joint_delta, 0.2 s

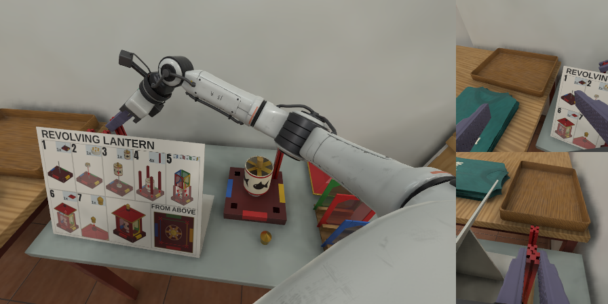R joints 68 18 -52 67 -106 56 -20, 697 3 226, 47 65 -59, 81 -59 -1, 17. L joints 34 68 13 132 -105 89 31, 470 333 411, 83 -17 -53, -18 -98 4, 128. Torso joints 301. Base. Head -30 44. Camera 141 -42 554, 62 -36 -69, -51 -86 0

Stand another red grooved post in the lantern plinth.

R496523505529505509507491 L501501499501500500501500 B500500500 E501500
